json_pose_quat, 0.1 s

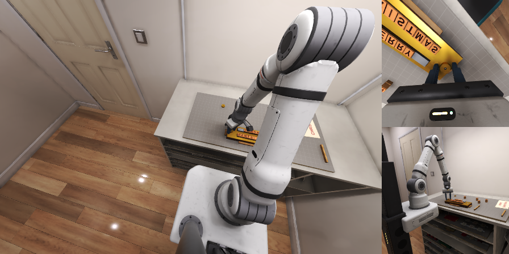R 443 32 903, 0 0 -100, -73 69 0, 33. Base. Camera -9 168 1574, 52 14 -84, 26 -97 0
{"arm": {"position": [0.443, 0.032, 0.903], "rotation": [0.001, -0.396, 0.918, 0.000], "gripper": 0.033}, "base": [0.000, 0.000, 0.000]}

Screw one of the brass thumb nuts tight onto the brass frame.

{"arm": {"rotation": [0.001, -0.606, 0.795, 0.001]}}
